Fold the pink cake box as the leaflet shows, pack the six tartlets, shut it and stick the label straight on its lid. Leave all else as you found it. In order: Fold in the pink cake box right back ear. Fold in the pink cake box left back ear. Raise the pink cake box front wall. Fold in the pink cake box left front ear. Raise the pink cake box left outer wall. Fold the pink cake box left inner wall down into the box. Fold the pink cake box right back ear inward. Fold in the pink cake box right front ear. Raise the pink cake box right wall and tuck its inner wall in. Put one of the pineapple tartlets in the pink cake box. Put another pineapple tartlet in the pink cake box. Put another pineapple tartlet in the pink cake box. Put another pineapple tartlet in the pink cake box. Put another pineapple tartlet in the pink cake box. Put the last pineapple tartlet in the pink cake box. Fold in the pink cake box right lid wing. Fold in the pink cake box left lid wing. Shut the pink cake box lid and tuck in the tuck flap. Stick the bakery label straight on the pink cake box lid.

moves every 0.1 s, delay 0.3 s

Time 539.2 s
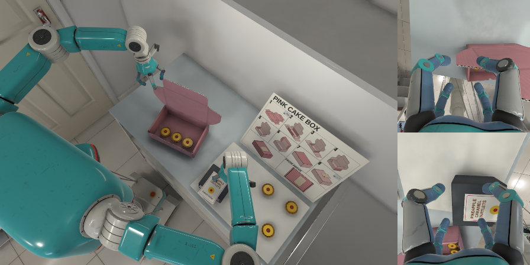C565 R533727299500600500401500483083t500451623i548500623m500548623r452500623e523658228 L450700403509599494595494532061t500537623i537500623m500463623r463500623e374644397

R539498451499504499500
R540498451499504499500
R538500453500503500500
R536503455500503500500
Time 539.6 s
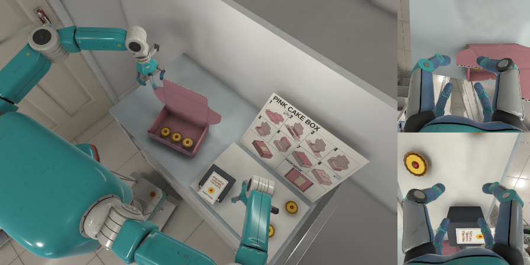C565 R551727278500600500401500489083t500451623i548500623m500548623r452500623e518643221 L450700403509599494595494532061t500537623i537500623m500463623r463500623e374644397

R529512463499502500500
R520527473499502500500
R511527484
R504513493
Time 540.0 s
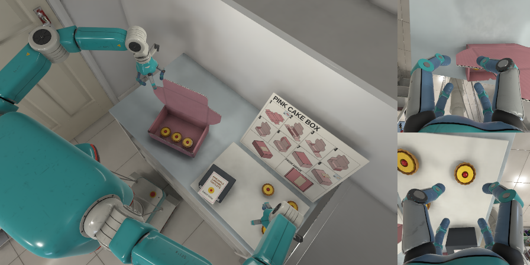C565 R567730260500600500400500493083t500451623i548500623m500548623r452500623e517643219 L450700403509599494595494532061t500537623i537500623m500463623r463500623e373644397

hold
hold
hold
R501515501t500509500i492500500m500492500r508500500
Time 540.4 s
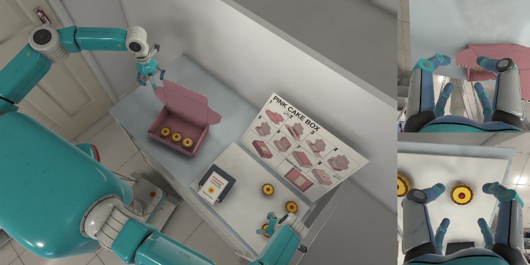C565 R570737256500600500400500494083t500451623i548500623m500548623r452500623e518649219 L450700403509599494595494532061t500537623i537500623m500463623r463500623e373644397

R502531503t500512500i488500500m500488500r512500500e506526505
R501533502t500512500i488500500m500488500r512500500
R500524501t500512500i488500500m500488500r512500500
R499512500t500511500i488500500m500488500r512500500
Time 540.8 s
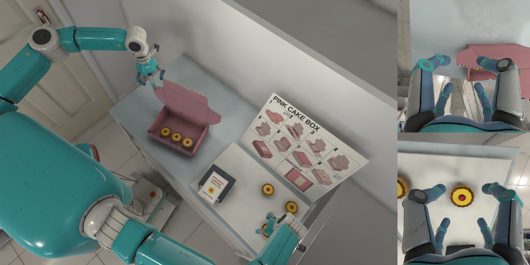C565 R571745256500600500400500495071t500458623i543500623m500543623r457500623e519655220 L450700403509599494595494532061t500537623i537500623m500463623r463500623e373644397

Rt500503499i495500499m500495499r505500499
Rt500507498i490500497m500489497r511500497
Rt500508497i488500496m500487496r512500496
Rr511500497
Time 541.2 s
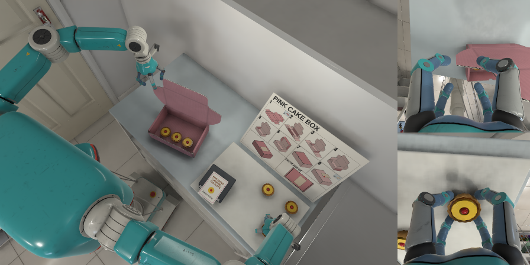C565 R571751257500600500400500495049t500469623i532500623m500532624r469500623e520660221 L450700403509599494595494532061t500537623i537500623m500463623r463500623e373644397

R499498499m500489497
hold
hold
hold
R500497500
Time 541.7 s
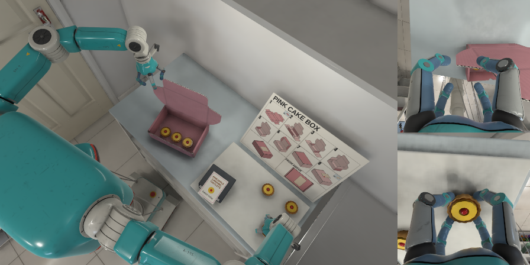C565 R571751257500600500400500495045t500471622i530500622m500530623r471500623e520660221 L450700403509599494595494532061t500537623i537500623m500463623r463500623e373644397

R500492500
R500485499
R499471499
R499457501
R495453507
R488458514
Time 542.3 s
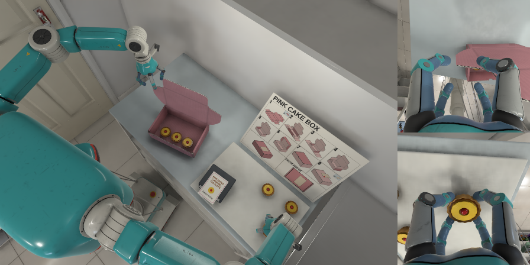C565 R571745257500600500400500495045t500471622i530500622m500530623r471500623e519655220 L450700403509599494595494532061t500537623i537500623m500463623r463500623e374644397

R479473526501498500500
R470487536
R464495543500498500500
R463499546500497500500
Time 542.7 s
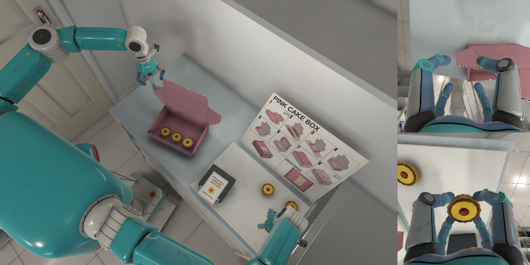C565 R565729263500600500400500493045t500471622i530500622m500530623r471500623e517642220 L450700403509599494595494532061t500537623i537500623m500463623r463500623e374644397

R462500547501497501500
R462500546501497501500
R461500546
R460500547500498500500
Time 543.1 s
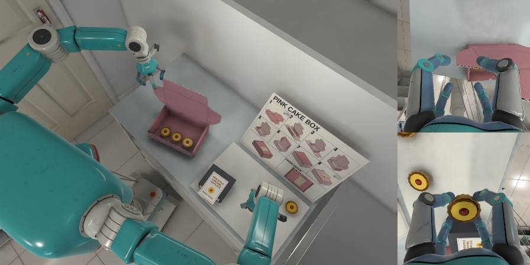C565 R549728283500600500401500489045t500471622i530500622m500530623r471500623e519647222 L450700403509599494595494532061t500537623i537500623m500463623r463500623e374644397

R461500546500497500500
R461500546501497500500
R461500546501498500500
R461500546500498501500
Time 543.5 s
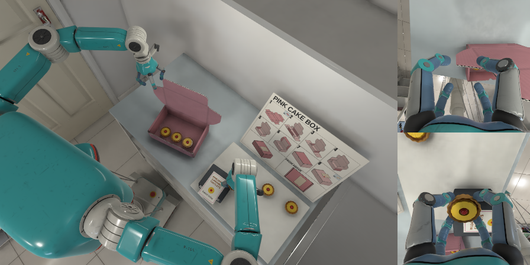C565 R531729303500600500401500485045t500471622i530500622m500530623r471500623e524662232 L450700403509599494595494532061t500537623i537500623m500463623r463500623e373644397

R460500547500497501500
R461500546501497500500i490499497r510499497
R461499545501497500500i490499497r510499497
R460499546500497500500i490499497r510499497
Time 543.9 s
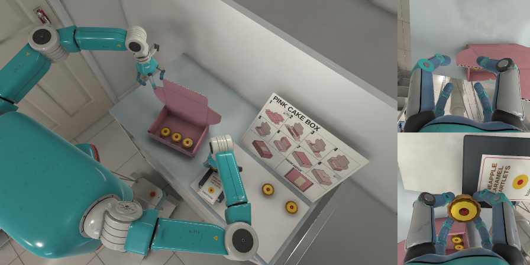C565 R514729324499600500402499481045t500471622i530500622m500530623r471500623e527676252 L450700403509599494595494532061t500537623i537500623m500463623r463500623e373644397

R460500546500498500500i490499497r510499497
R460500545501498500500i490499497r510499497
R461500545501497500500i491499497r510499497
R461499545500497500500i491499497r509499497
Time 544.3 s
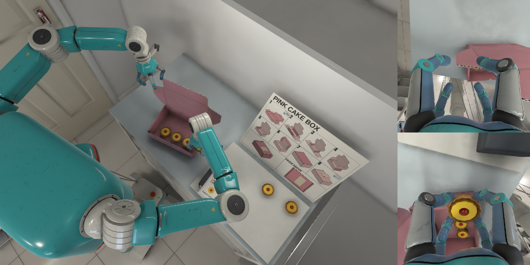C565 R497730344500600500403500477045t500471622i530500622m500530623r471500623e522684276 L450700403509599494595494532061t500537623i537500623m500463623r463500623e373644397

R461500545500497500500i491499497r509499497
R460500545501497500500i491499497r510499497
R461500545501497500500i491499497r509499497
R463500541500497500500i491499498r509499498
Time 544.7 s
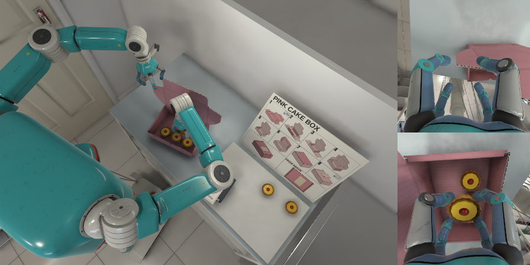C565 R480731364500600500404500472045t500471622i530500622m500530623r471500622e511686299 L450700403509599494595494532061t500537623i537500623m500463623r463500623e373644397

R477499525i491499498r509499498
R493498507i491498498r509498498
Ri490498498r510498497
Ri490498498r510498497
